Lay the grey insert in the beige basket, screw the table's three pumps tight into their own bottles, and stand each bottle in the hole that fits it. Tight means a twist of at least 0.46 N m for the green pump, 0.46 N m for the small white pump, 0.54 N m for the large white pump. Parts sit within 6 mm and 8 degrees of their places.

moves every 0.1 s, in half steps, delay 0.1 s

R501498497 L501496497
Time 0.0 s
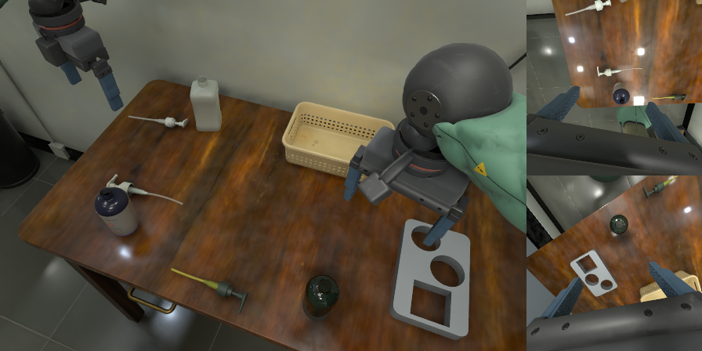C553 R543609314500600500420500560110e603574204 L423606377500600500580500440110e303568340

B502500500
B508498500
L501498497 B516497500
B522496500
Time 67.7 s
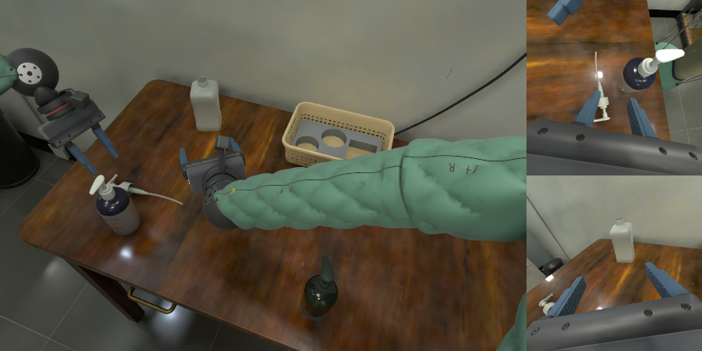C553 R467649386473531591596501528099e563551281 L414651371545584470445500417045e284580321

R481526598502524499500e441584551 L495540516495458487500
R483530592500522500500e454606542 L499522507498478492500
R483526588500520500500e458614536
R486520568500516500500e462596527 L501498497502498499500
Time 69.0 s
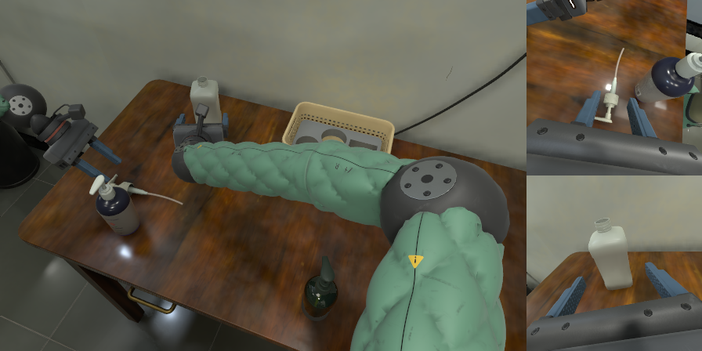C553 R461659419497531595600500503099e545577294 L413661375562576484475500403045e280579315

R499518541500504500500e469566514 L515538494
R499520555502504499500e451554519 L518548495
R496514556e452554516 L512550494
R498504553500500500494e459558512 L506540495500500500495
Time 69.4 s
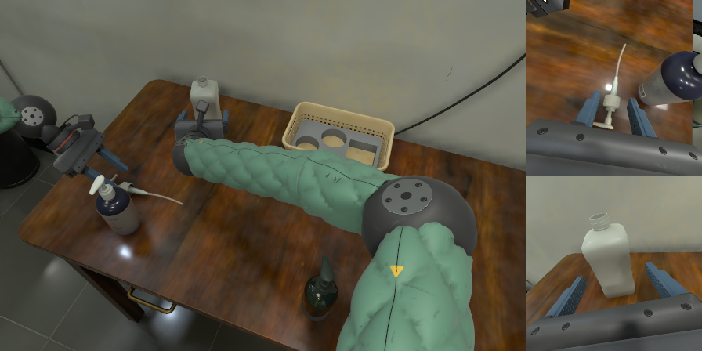C553 R461663428500531595600500500099e541588296 L416670375562576484475500403045e283581319

R502500542500500500500e464552510 L503532494
R502498530500500500494e466532509 L503522496
R501496515e472518508 L501512497
R499496503502500499494e477514508 L499502498501500502494
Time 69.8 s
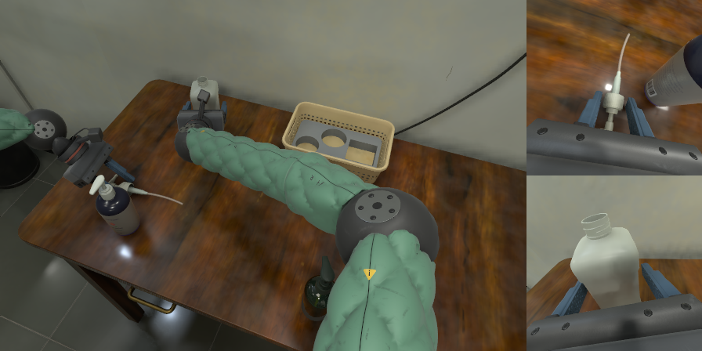C553 R460665438500531595600500500087e536595297 L417677374563576484475500403040e285582322

hold
R501496497500500500494 L501496497500500500494
L501496497
R501496497500500500494 L501496497500500500494
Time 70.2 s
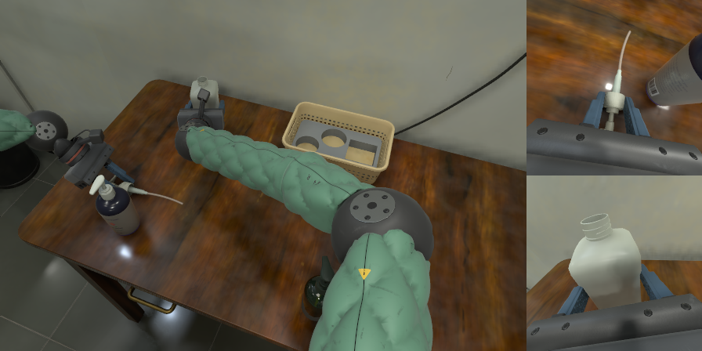C553 R460665439500531595600500500075e535595297 L417678374562577484475500403032e285582322

hold
R500496496500500500494
hold
L499494498
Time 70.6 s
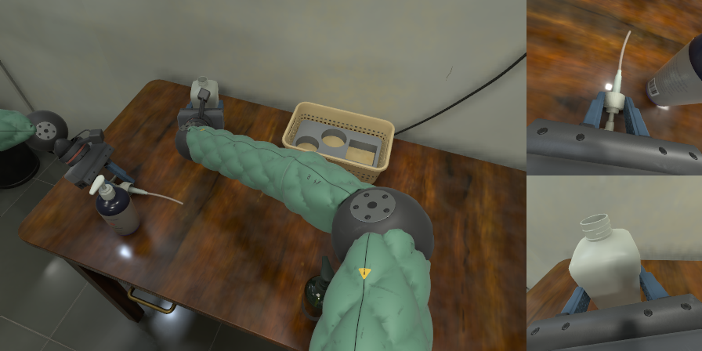C553 R460665439500531595600500500068e535595297 L417678375562577484475500403031e285582322

L499482498500498500500
R501496497500500500494 L499468498500490500500
L493458499502468499500
L486454503502446499500
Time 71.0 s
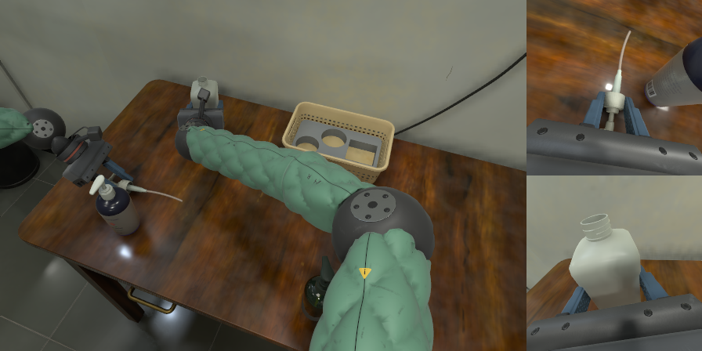C553 R460665439500531595600500500067e535595297 L416675375563577485478500402031e284581321

L481460503500440500500
L486468503500444500500
L488472504498450501500e487488480
L491468505499450503500e493496486
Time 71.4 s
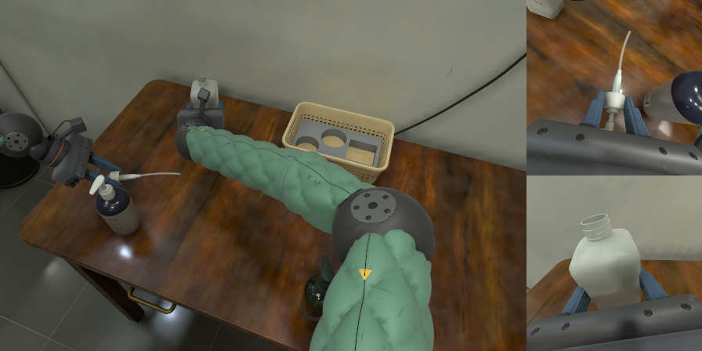C553 R460665439500531595600500500067e535595297 L413668376563577511518500402031e278574311

L492464506498450505500e493504490
L495458507497452506500e500510500
L500440513492444511500e508518516
L507422517487438518500e524524542
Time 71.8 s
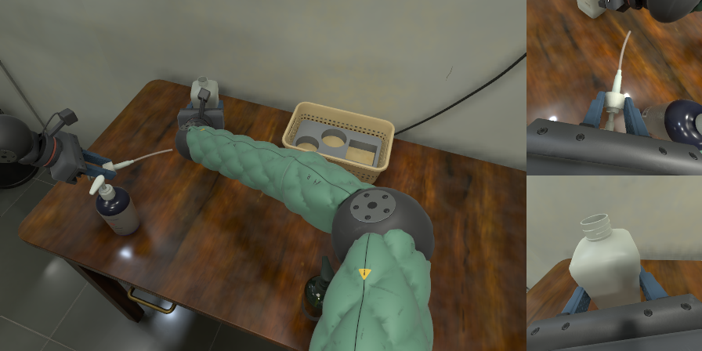C553 R460665439500531595600500500067e535595297 L411660377553579531551500414031e276574307

L516404523480438522500e540526567
L522400525475444522500e557528588
L524396524470446520500
L525392523467446519500
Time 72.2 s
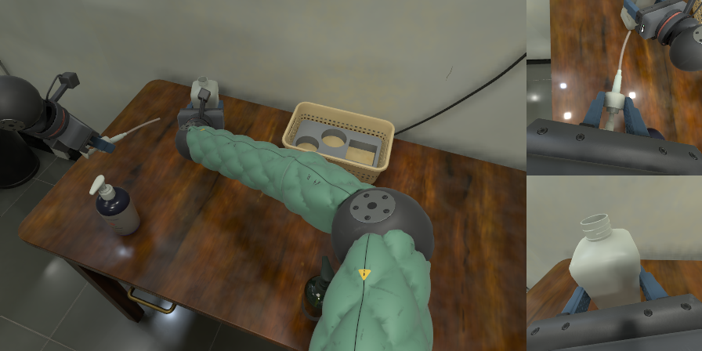C553 R461665439500531595600500500067e535595297 L413643382526589537583499444031e282579318

L524394521465448516500
L527394522465446511500
L532398526461444507500
L537406533459442503500
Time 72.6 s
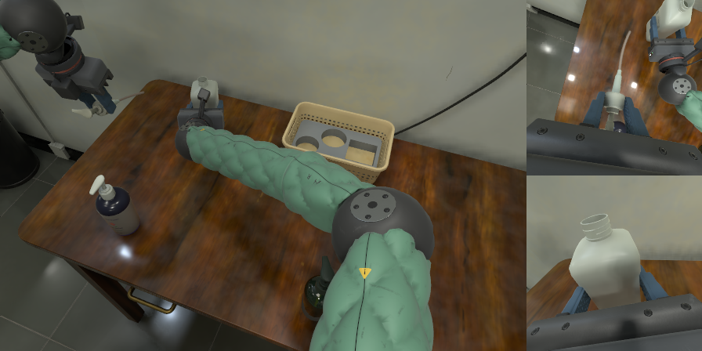C553 R460665439500531595600500500067e535595297 L418621388504598520598500481031e297582337

Re486512503 L544418540459440499500e586496570
Re486510503 L548430545459438494500e578488559
L553444549459438490500
L554456551463440485500
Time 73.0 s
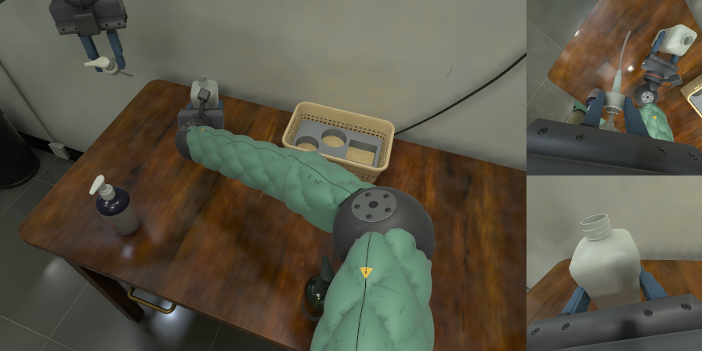C553 R460665439500531595600500500067e535595297 L427604397503599490597500525031e314580352

L556470556465440480500
L562478563467438476500
L566488567470438473500
L569492568473438469500
